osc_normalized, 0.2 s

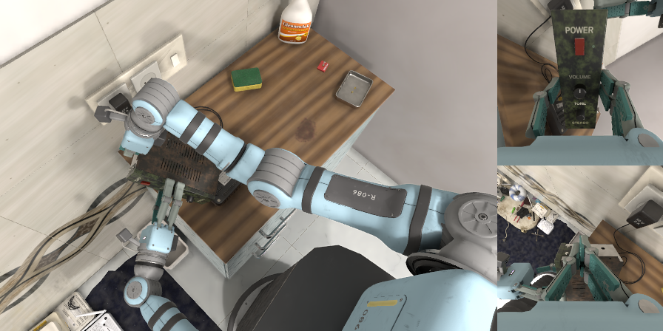R 630 -73 263, 38 23 -90, 48 -88 -2, 0. L 534 -65 169, 49 -87 -2, -46 -28 84, 65. Camera 247 53 952, 20 -34 -92, -80 -59 4

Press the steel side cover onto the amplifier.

[-0.013, 0.000, -0.011, -0.007, -0.001, 0.003, 0.99, 0.000, 0.000, 0.000, 0.000, 0.000, 0.000, 0.07]
